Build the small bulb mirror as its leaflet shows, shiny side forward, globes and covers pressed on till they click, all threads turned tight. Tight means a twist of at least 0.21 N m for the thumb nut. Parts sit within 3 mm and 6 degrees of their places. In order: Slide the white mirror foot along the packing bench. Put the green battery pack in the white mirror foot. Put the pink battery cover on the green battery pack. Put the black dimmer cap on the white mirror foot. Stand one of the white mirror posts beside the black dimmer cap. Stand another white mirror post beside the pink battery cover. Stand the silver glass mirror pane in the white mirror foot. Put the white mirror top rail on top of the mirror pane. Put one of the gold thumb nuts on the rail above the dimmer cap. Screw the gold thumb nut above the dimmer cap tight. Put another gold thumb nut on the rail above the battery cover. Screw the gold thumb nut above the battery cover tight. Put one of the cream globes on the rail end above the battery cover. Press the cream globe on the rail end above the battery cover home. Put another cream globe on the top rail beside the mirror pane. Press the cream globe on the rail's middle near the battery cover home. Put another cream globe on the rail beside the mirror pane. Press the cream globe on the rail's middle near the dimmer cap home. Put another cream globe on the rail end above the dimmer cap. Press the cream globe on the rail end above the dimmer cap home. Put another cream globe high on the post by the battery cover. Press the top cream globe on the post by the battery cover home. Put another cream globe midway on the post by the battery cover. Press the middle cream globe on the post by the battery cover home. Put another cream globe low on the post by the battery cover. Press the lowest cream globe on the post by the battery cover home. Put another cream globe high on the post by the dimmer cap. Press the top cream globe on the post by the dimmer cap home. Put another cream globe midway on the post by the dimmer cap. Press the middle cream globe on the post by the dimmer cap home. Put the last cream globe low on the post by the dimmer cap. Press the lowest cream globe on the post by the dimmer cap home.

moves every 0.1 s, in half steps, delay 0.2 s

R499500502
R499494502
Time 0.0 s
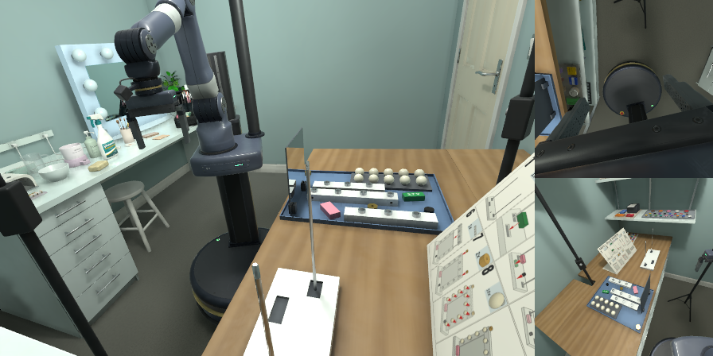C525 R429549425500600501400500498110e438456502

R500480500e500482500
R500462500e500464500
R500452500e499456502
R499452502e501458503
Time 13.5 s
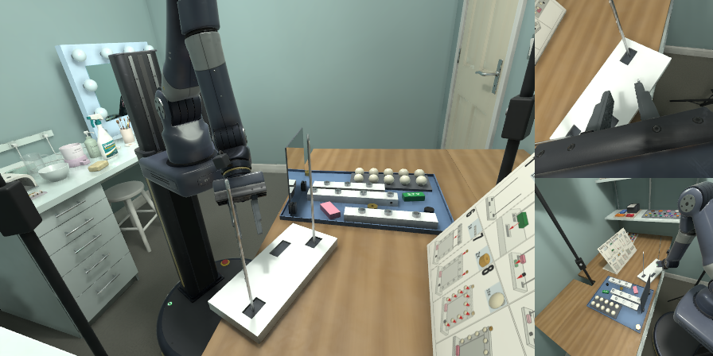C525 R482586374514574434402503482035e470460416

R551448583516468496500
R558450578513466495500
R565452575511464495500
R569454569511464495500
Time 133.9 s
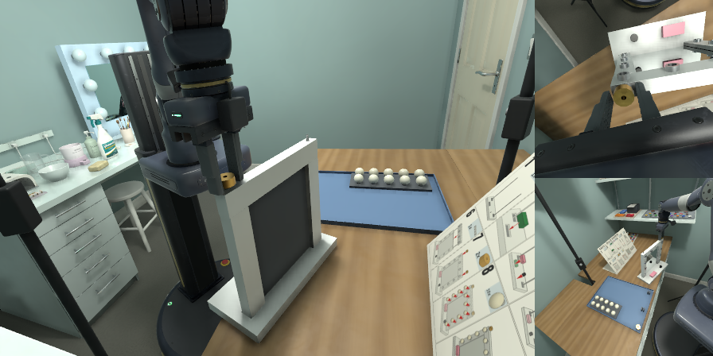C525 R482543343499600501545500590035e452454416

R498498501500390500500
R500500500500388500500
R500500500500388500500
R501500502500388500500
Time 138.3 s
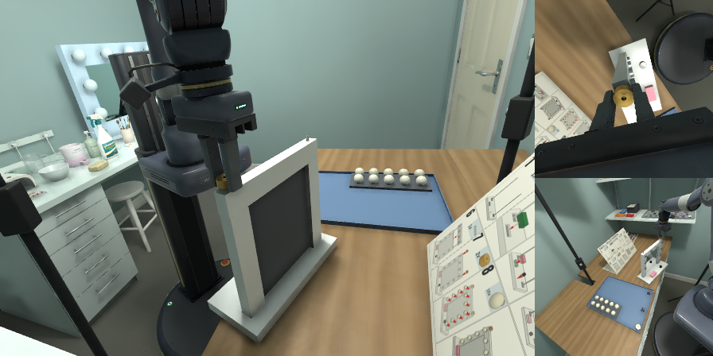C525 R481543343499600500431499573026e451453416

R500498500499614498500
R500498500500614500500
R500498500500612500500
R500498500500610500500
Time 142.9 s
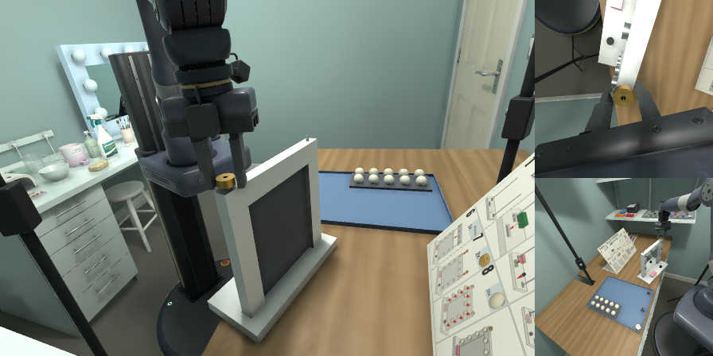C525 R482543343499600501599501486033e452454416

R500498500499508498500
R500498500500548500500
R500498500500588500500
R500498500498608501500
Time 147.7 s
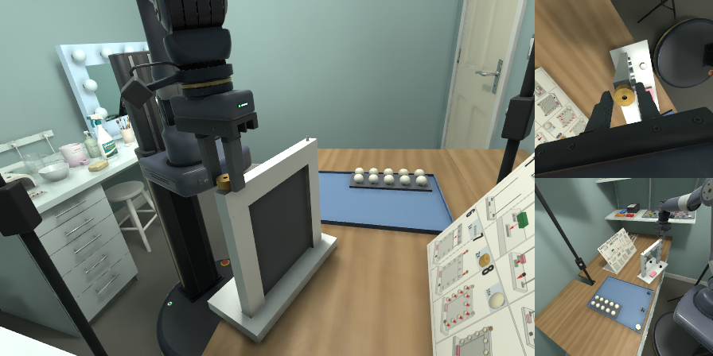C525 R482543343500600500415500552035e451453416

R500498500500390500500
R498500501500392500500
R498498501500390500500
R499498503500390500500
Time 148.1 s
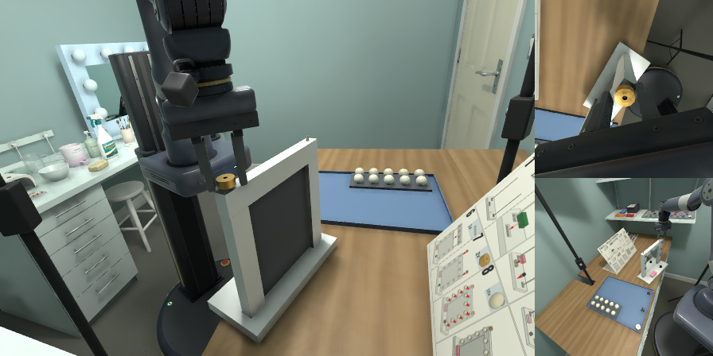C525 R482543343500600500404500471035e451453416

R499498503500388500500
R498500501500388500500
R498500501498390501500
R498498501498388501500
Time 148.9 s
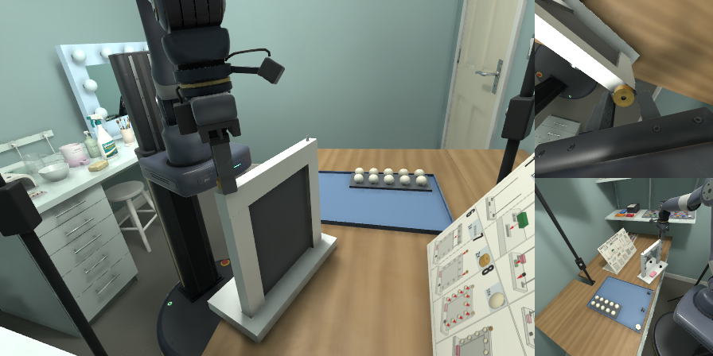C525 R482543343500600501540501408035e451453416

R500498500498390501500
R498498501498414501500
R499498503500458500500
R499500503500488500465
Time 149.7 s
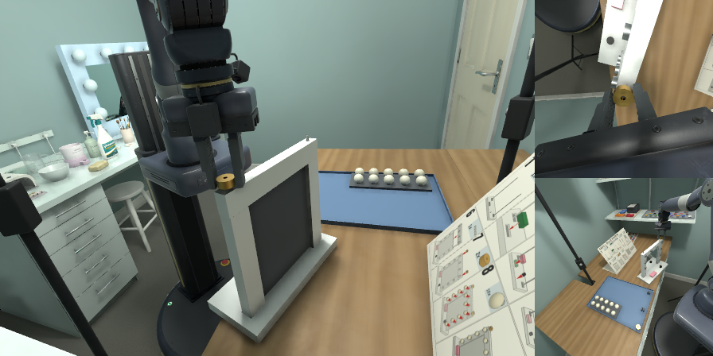C525 R481543343499600501599501487026e452454416

hold
R500498500499526498500
R500498500499572498500
R500498500500600500500
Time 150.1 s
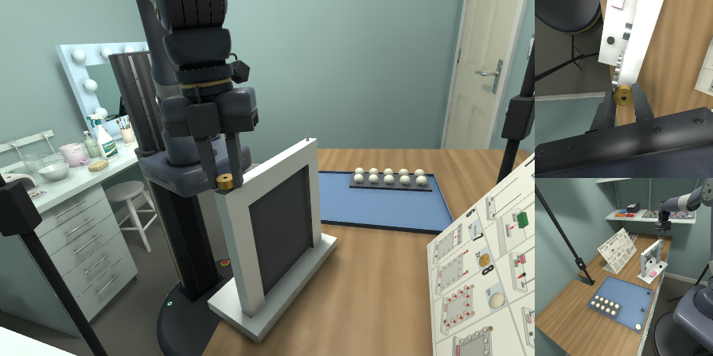C525 R481543343499600501599501484025e452454416

R500498500499608498500
R500498500499610498500
R500498500500610500500
R500498500500612500500
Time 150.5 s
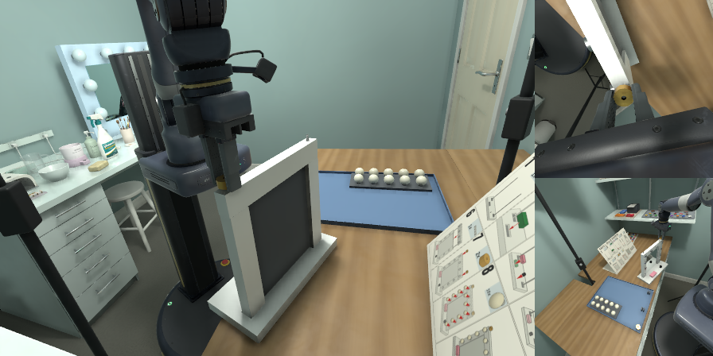C525 R481543343500600501562501422025e451454416

R500498500499610498500
R500498500499612498500
R500498500500614500500
R500498500500614500500
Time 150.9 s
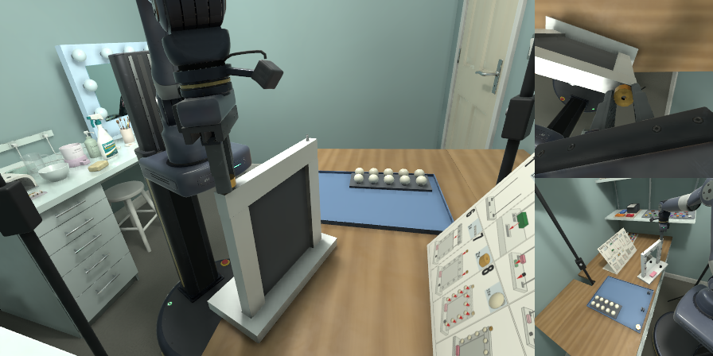C525 R481543343500600501483501401025e451454416

R501498502500610500500
R501498502500612500500
R501498502500612500500
R501498502500612500500
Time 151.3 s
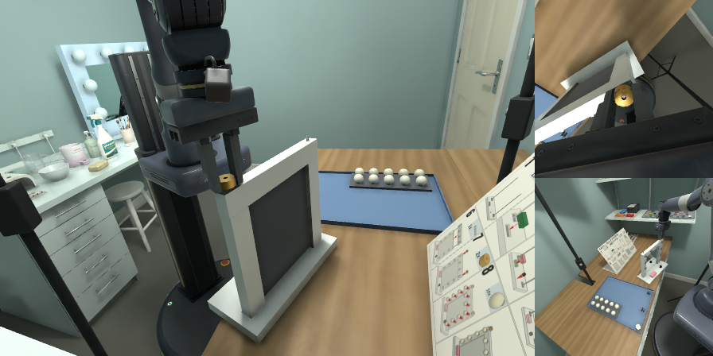C525 R481543343500600501415500448025e451453416

R501498502500612500500
R501498502500612500500
R501498502500612500500
R501498502500610500500
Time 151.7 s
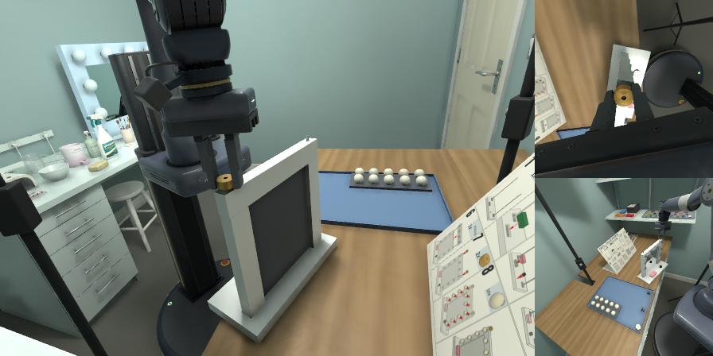C525 R481543343500600500405500530025e451453416

R501498502500612500500
R501498502500610500500
R501498502500610500500
R501498502500612500500
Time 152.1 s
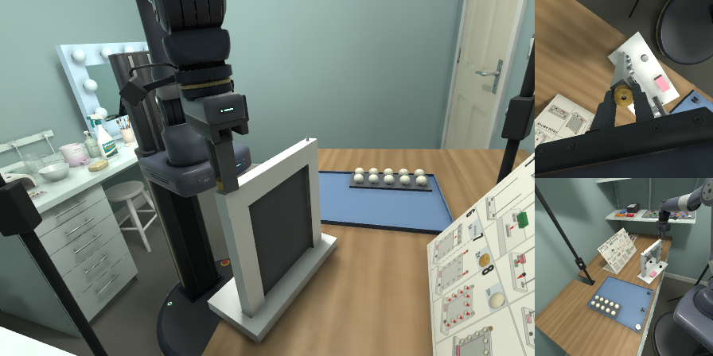C525 R481543343500600500459499591025e451453416

R501498502500612500500
R501498502500612500500
R501498502500610500500
R500498500500586500500
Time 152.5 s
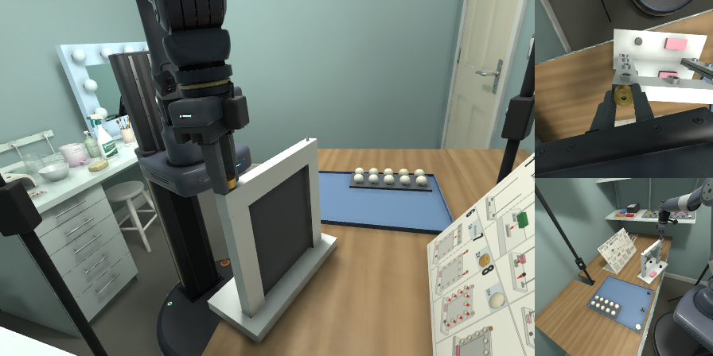C525 R481543343500600500541500591025e451453416

R500498500500540500500
hold
hold
R500498500500500500510
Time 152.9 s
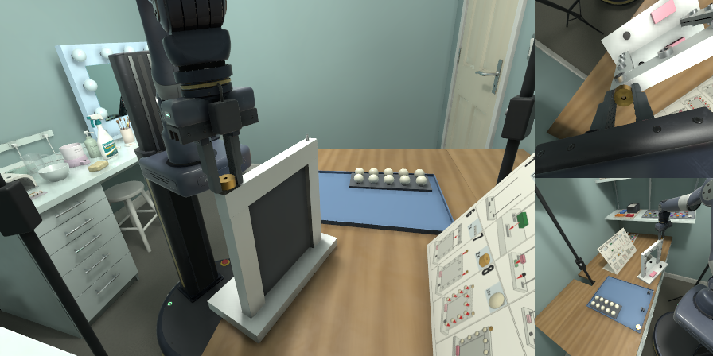C525 R481543343500600501580500560025e451454416

hold
hold
R499500503
R499500503500490500500
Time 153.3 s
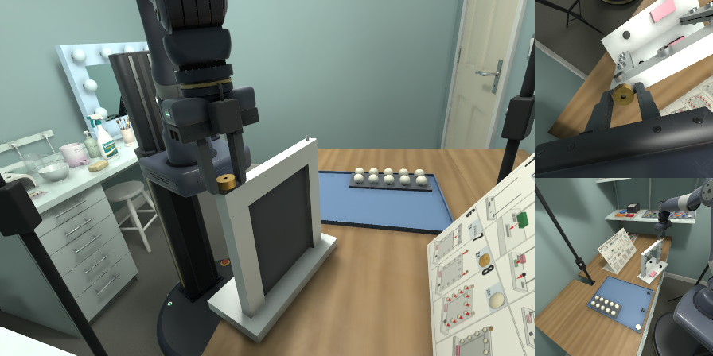C525 R482543343500600500580500560035e452454416

R499498503500452500500
R499498503500412500500
R498498501500394500500
R498500501500390500500
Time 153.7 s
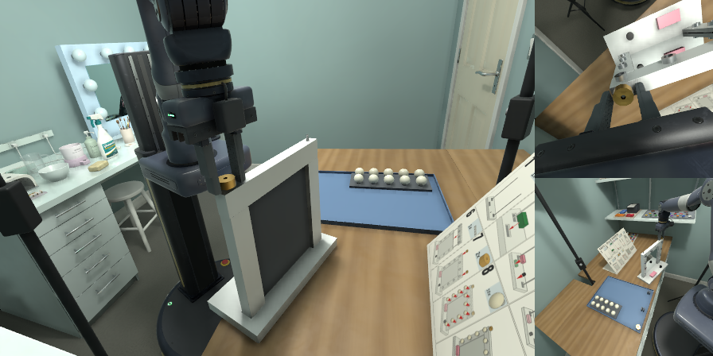C525 R482543343499600500562500578035e452454416

R498500501500388500500
R499498503500388500500
R499498503500388500500
R498498501500390500500
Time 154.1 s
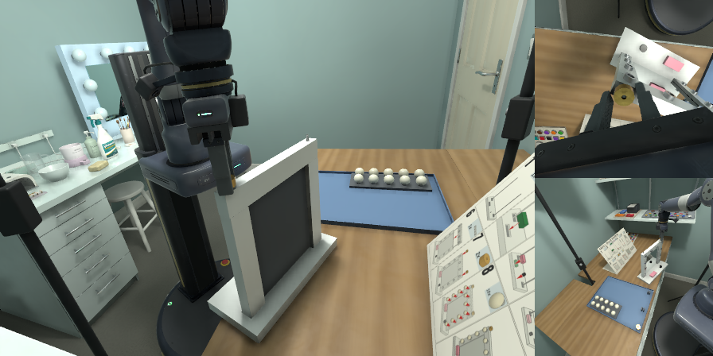C525 R482543343499600500483500599035e452453416

R498498501500390500500
R498500501500390500500
R501500502500388500500
R501498502500388500500
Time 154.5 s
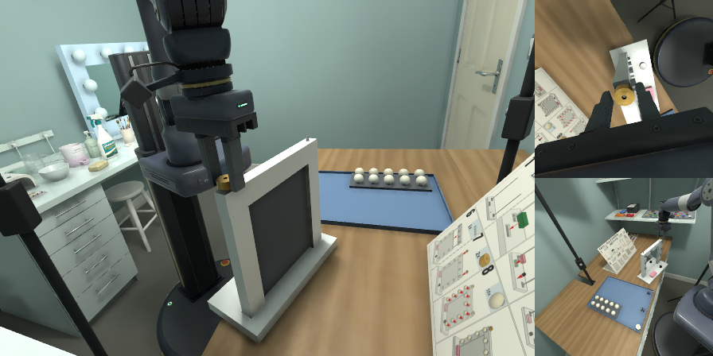C525 R481543343500600500415500553035e451453416

R498498501500390500500
R498498501500388500500
R498500501500388500500
R499498503500390500500
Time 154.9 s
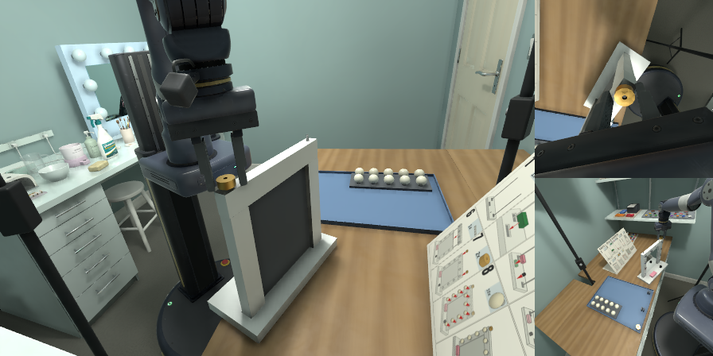C525 R482543343500600500404500472035e451453416

R499498503500390500500
R498498501500388500500
R498500501500388500500
R498500501500388500500
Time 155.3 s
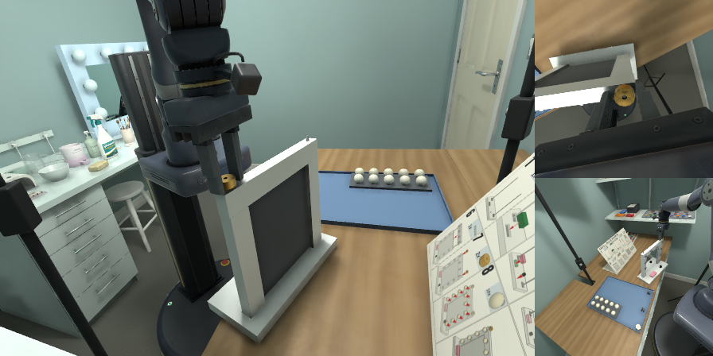C525 R482543343500600501457501410035e451453416

R501498502498390501500
R500498500498388501500
R498498501500390500500
R498498501500388500500
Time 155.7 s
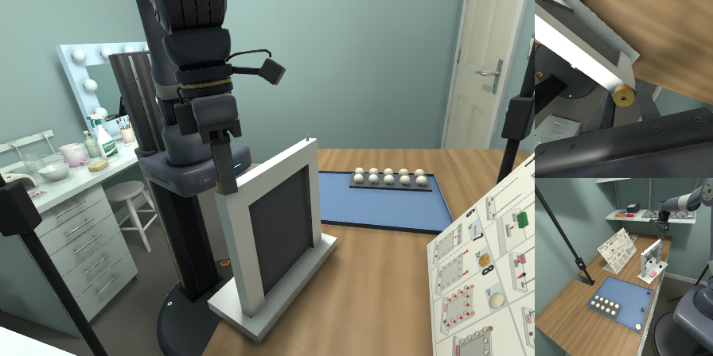C525 R482543343500600501539501408035e451454416

R499498503500390500500
R499498503500398500500
R498500501500434500500
R498500501500478500465
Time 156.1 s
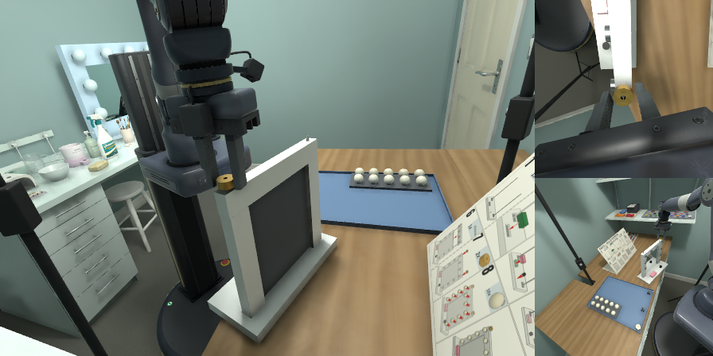C525 R482543343499600501595501468035e452454416

hold
hold
R500498500499500498500
hold
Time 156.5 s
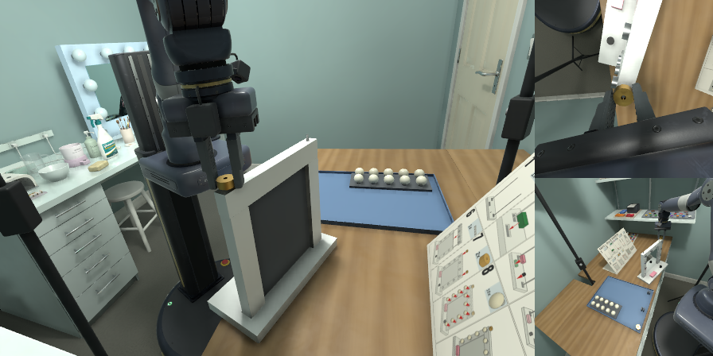C525 R481543343499600501599501486026e452454416

hold
R501498502500508500500
R501498502500546500500
R501498502500586500500
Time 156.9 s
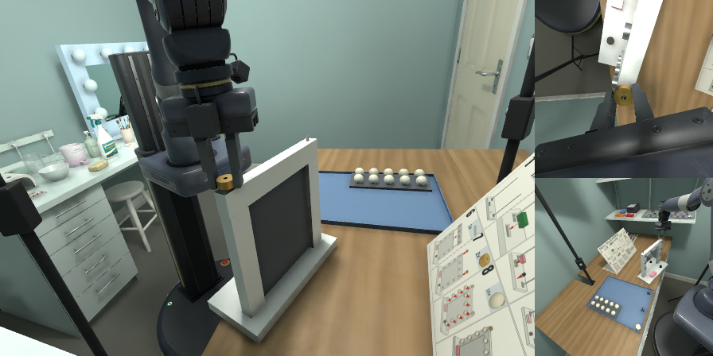C525 R481543343499600501599501486025e452454416

R501498502500606500500
R501498502500610500500
R501498502500608500500
R501498502500610500500
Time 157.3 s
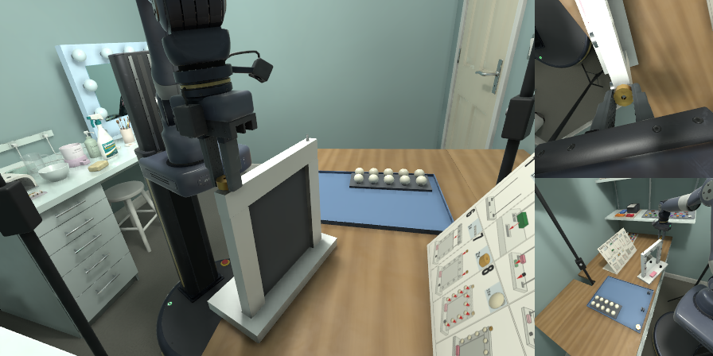C525 R481543343500600501571501429025e451454416

R501498502500610500500
R501498502500610500500
R500498500500610500500
R500498500500610500500
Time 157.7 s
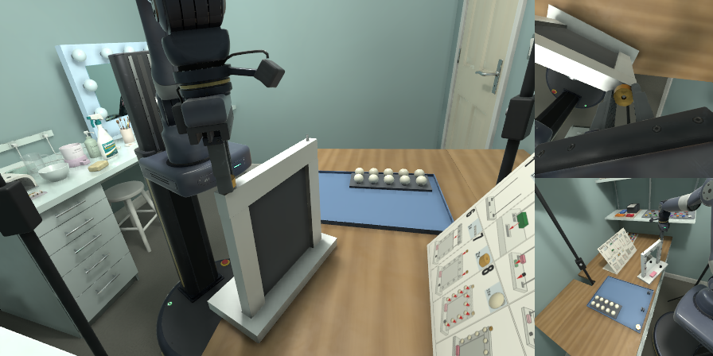C525 R481543343500600501496501400025e451453416

R500498500500610500500
R501498502500612500500
R501496502500610500500
R501496502500608500500
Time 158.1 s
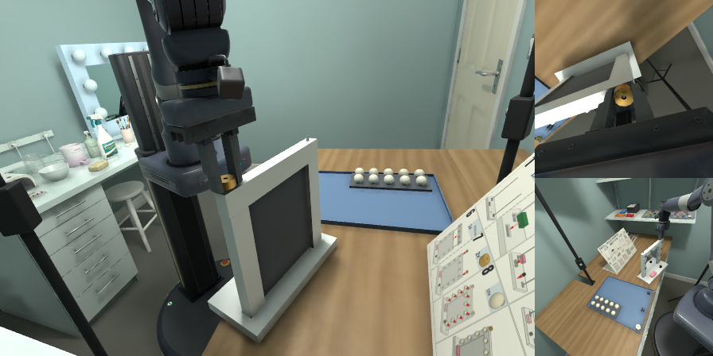C525 R481543343500600500423500436025e451453416

R501496502500610500500
R500496500500612500500
R500496500500612500500
R500496500500608500500
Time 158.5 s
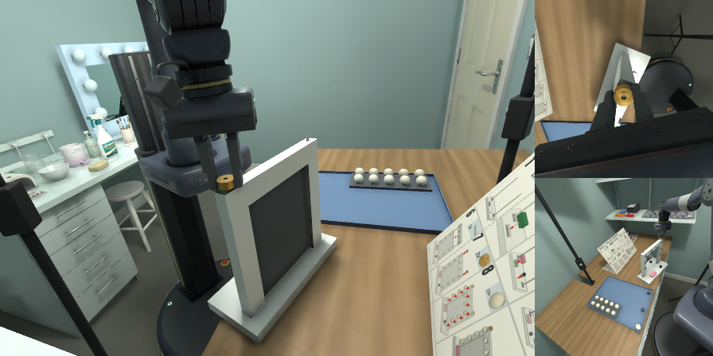C525 R481543343500600500401500513025e451453416

R500496500500608500500
R500496500500608500500
R500496500500608500500
R500496500500610500500
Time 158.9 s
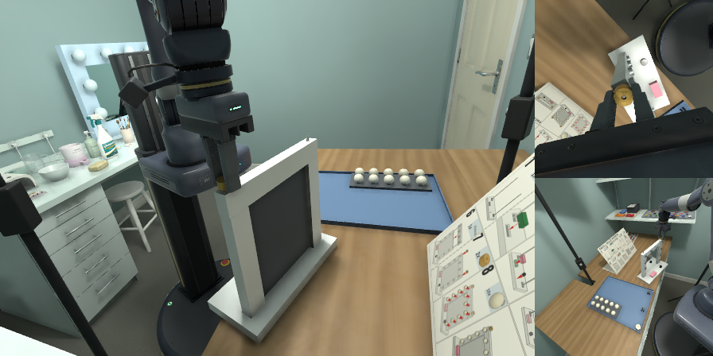C525 R481543343500600500443499582025e451453416

R500496500500610500500
R500496500500612500500
R500496500500610500500
R500496500498606501500
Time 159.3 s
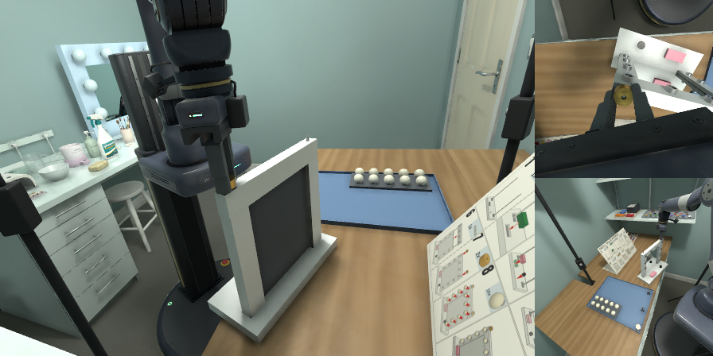C525 R481543343499600501520499598025e452454416

R498496501498566501500
R499496503500524500500
R499498503500506500500
hold
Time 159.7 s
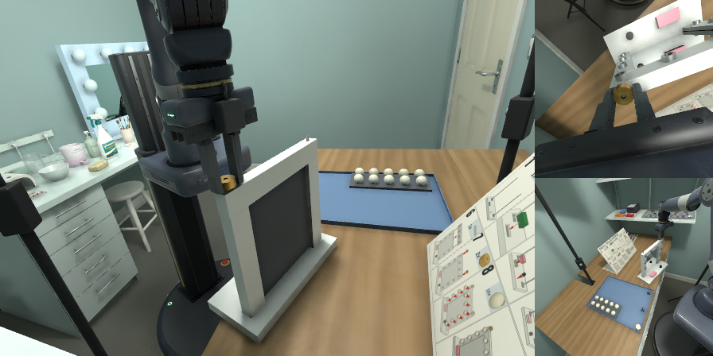C525 R482543343499600501572500570027e452454416

hold
R499498503500502500511
hold
hold
R498498501500500500500
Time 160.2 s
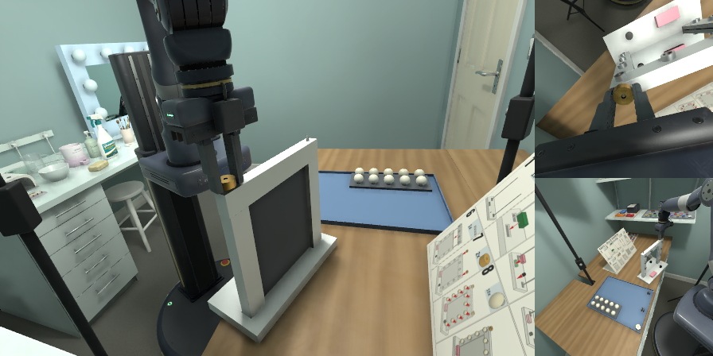C525 R482543343499600501572500569028e452454416

hold
hold
R499492503
R499460503
R500430504500498500500
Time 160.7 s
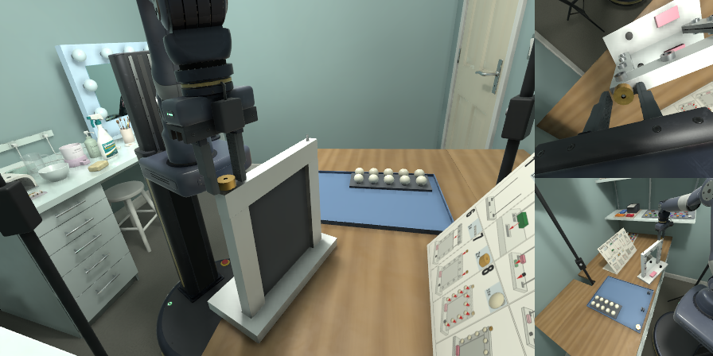C525 R482543343499600501573500569038e452454416

R506438519497484499500
R511462537495470498500
R513486549495464498500
R515500552497462499500
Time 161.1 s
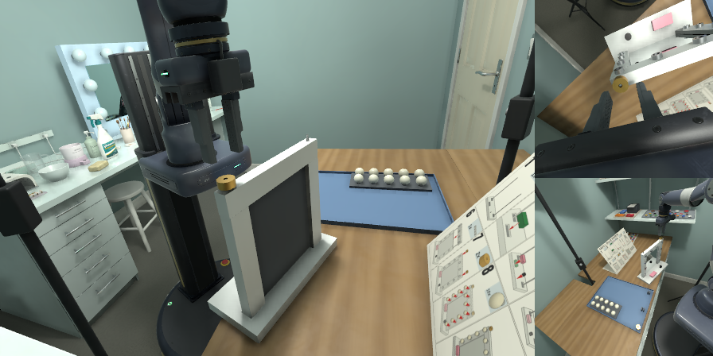C525 R483531346500600499567501575038e450451420

R518506553500462500500
R518508553501462502500
R516512554501462502500
R514512550501464502500
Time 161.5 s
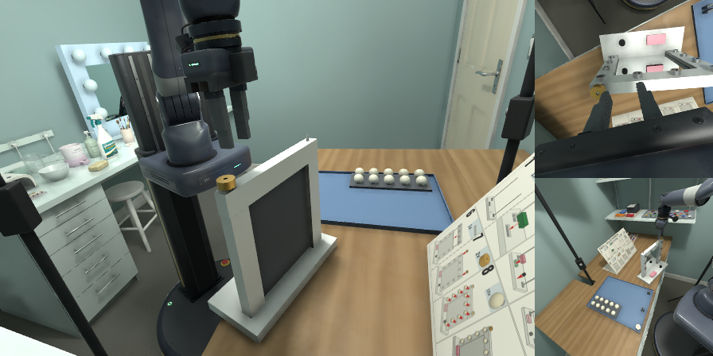C525 R486531357501600498542502591038e449446429

R514514550503462501500
R516514550502462499500
R516516550500464500500
R514514550500464500500
